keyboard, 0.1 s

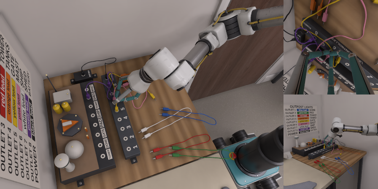R -67 743 412, -54 84 0, 35 22 -91, 2, tips 0 -10 199, 0 0 196, -10 7 199. Base. Camera 802, 4 86 51, 100 -5 0

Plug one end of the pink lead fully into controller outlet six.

> r1 x2 thumb 0 -8 2 index 10 6 3 middle -9 5 3
